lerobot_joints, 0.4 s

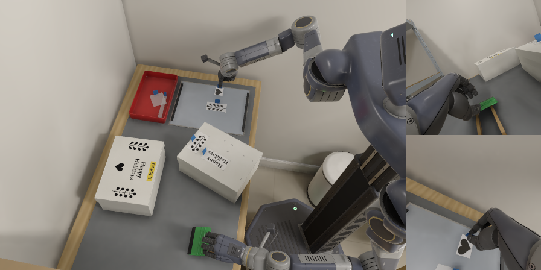R joints 100 79 -114 86 50 -72 125, 288 -610 56, 20 8 -98, -48 -86 -17, 0, tips 15 40 124, 17 52 125, 6 44 67, -9 40 59, -21 40 54. L joints -66 -15 55 99 64 -29 -41, 483 75 82, 40 -45 -80, -77 32 -56, 20, tips 15 -29 125, 21 -64 125, 4 -64 125, -12 -65 122, -27 -67 110. Torso joints 675. Base. Camera 587 379 1209, -12 -53 -84, -98 21 1
{"right_j1.pos": 99.8, "right_j2.pos": 78.9, "right_j3.pos": -114.0, "right_j4.pos": 86.5, "right_j5.pos": 50.1, "right_j6.pos": -71.9, "right_j7.pos": 124.6, "right_grip.pos": 0, "right_thumb_x.pos": 15.0, "right_thumb_y.pos": 40.2, "right_thumb_z.pos": 124.2, "right_index_x.pos": 16.6, "right_index_y.pos": 51.5, "right_index_z.pos": 125.5, "right_middle_x.pos": 6.1, "right_middle_y.pos": 43.7, "right_middle_z.pos": 67.0, "right_ring_x.pos": -9.4, "right_ring_y.pos": 39.9, "right_ring_z.pos": 59.0, "right_little_x.pos": -21.2, "right_little_y.pos": 40.0, "right_little_z.pos": 53.8, "left_j1.pos": -65.9, "left_j2.pos": -15.1, "left_j3.pos": 55.0, "left_j4.pos": 99.2, "left_j5.pos": 63.6, "left_j6.pos": -29.2, "left_j7.pos": -41.3, "left_grip.pos": 21, "left_thumb_x.pos": 15.2, "left_thumb_y.pos": -29.1, "left_thumb_z.pos": 124.7, "left_index_x.pos": 20.9, "left_index_y.pos": -64.1, "left_index_z.pos": 125.2, "left_middle_x.pos": 4.5, "left_middle_y.pos": -64.1, "left_middle_z.pos": 125.1, "left_ring_x.pos": -12.3, "left_ring_y.pos": -64.8, "left_ring_z.pos": 121.9, "left_little_x.pos": -27.0, "left_little_y.pos": -66.7, "left_little_z.pos": 109.5, "t1.pos": 675.3, "forward.pos": 0.0, "left.pos": 0.0, "turn_left.pos": 0.0}

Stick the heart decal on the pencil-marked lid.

{"right_j1.pos": 98.3, "right_j2.pos": 85.2, "right_j3.pos": -110.5, "right_j4.pos": 97.5, "right_j5.pos": 53.2, "right_j6.pos": -75.4, "right_j7.pos": 121.2, "right_grip.pos": 0, "right_thumb_x.pos": 15.9, "right_thumb_y.pos": 47.6, "right_thumb_z.pos": 121.7, "right_index_x.pos": 17.6, "right_index_y.pos": 43.9, "right_index_z.pos": 122.8, "right_middle_x.pos": 6.1, "right_middle_y.pos": 44.8, "right_middle_z.pos": 64.6, "right_ring_x.pos": -9.9, "right_ring_y.pos": 41.5, "right_ring_z.pos": 57.4, "right_little_x.pos": -21.4, "right_little_y.pos": 41.6, "right_little_z.pos": 52.1, "left_j1.pos": -66.0, "left_j2.pos": -15.1, "left_j3.pos": 55.0, "left_j4.pos": 99.0, "left_j5.pos": 63.8, "left_j6.pos": -29.1, "left_j7.pos": -41.5, "left_grip.pos": 20, "left_thumb_x.pos": 15.5, "left_thumb_y.pos": -29.5, "left_thumb_z.pos": 123.8, "left_index_x.pos": 20.9, "left_index_y.pos": -64.2, "left_index_z.pos": 125.2, "left_middle_x.pos": 4.4, "left_middle_y.pos": -64.5, "left_middle_z.pos": 125.0, "left_ring_x.pos": -12.4, "left_ring_y.pos": -64.7, "left_ring_z.pos": 121.9, "left_little_x.pos": -27.1, "left_little_y.pos": -66.5, "left_little_z.pos": 109.5, "t1.pos": 676.1, "forward.pos": -0.1, "left.pos": -0.2, "turn_left.pos": 0.0}
